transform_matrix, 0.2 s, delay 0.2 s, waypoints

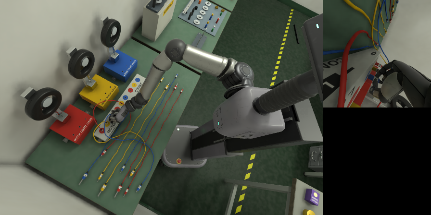R 618 -46 68, 87 -11 -48, 15 99 6, 1, tips 13 29 90, 16 47 92, 6 38 54, -8 36 48. Base. Camera 474 205 891, -15 -36 -92, -99 -2 17
matrix: -0.463 0.155 0.873 0.618 0.127 0.986 -0.107 -0.046 -0.877 0.061 -0.476 0.068; gripper: 0.001; thumb: 0.013 0.029 0.090; index: 0.016 0.047 0.092; middle: 0.006 0.038 0.054; ring: -0.008 0.036 0.048
base: 0.000 0.000 0.000

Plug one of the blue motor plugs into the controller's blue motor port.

matrix: -0.468 0.154 0.870 0.617 0.125 0.986 -0.107 -0.051 -0.875 0.059 -0.481 0.051; gripper: 0.000; thumb: 0.018 0.051 0.074; index: 0.021 0.025 0.074; middle: 0.006 0.038 0.053; ring: -0.009 0.036 0.047
